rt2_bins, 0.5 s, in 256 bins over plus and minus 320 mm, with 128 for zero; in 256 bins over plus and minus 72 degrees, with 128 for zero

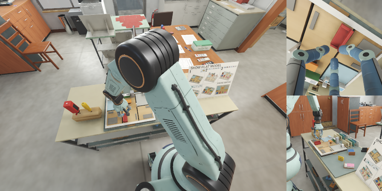R 362 284 111, 0 -7 -100, 1 100 -7, 23, tips 0 -20 147, 17 10 147, -17 10 146. Base. Camera 38 198 774, 55 -9 -83, -17 -99 0

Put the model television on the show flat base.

0 168 90 130 131 127 115 212 128 128 128 128 128 128 128 128 128 128 128 128
